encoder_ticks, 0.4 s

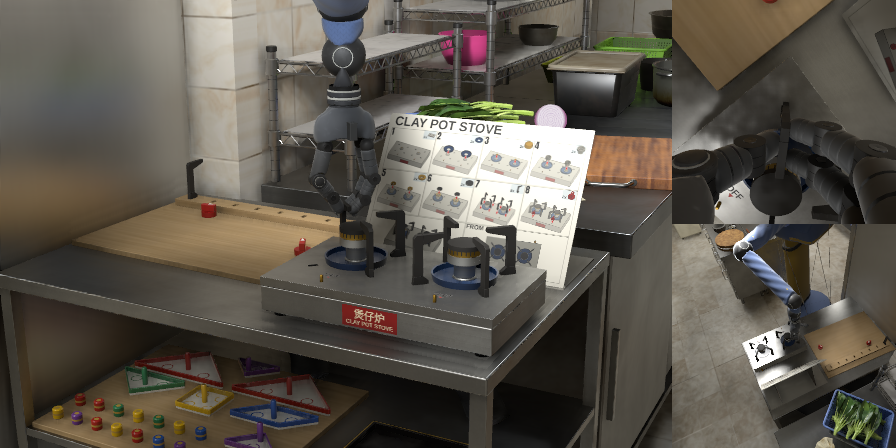R joints 46 92 -69 90 -69 1 158, 475 -852 939, -3 0 -100, 35 -94 -1, 2, tips 0 -13 176, 15 12 177, -15 10 178. Torso joints 865. Base. Camera -1323 -909 1450, 96 4 -29, 4 -100 -2
2574,3093,1263,3077,1267,2058,3850,2,0,-13,176,15,12,177,-15,10,178,865,0,0,2048

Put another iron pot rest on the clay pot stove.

2572,3092,1262,3077,1271,2058,3850,0,0,2,170,15,-4,169,-15,-9,168,865,0,0,2048
